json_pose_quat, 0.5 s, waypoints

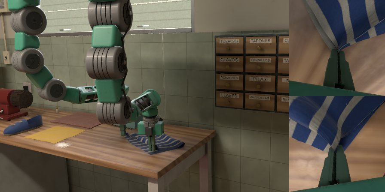R 333 -115 6, 1 0 -100, 38 -92 0, 3. L 435 154 4, 0 -1 -100, -93 -37 0, 2. Base. Camera -844 -1056 579, 76 62 -20, 63 -78 -5
{"right": {"position": [0.333, -0.115, 0.006], "rotation": [0.000, 0.981, 0.195, 0.005], "gripper": 0.003}, "left": {"position": [0.435, 0.154, 0.004], "rotation": [0.003, 0.827, -0.562, 0.004], "gripper": 0.002}, "base": [0.000, 0.000, 0.000]}

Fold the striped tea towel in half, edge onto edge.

{"right": {"position": [0.331, -0.119, 0.023], "rotation": [0.003, 0.982, 0.190, 0.003], "gripper": 0.044}, "left": {"position": [0.437, 0.158, 0.022], "rotation": [0.002, 0.829, -0.559, 0.004], "gripper": 0.044}}
